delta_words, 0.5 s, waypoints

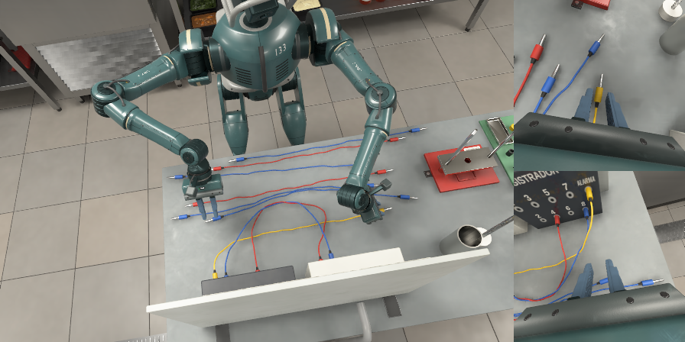R -215 1002 369, 8 82 -57, -99 -1 -15, 24. L 314 1095 405, 56 82 12, 20 0 -98, 24. Base. Camera 1125, -6 89 45, 100 7 0

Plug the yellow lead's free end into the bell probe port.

R right 0 L right 3 down 17 away 1 tipaway 0 close 24 B500500500
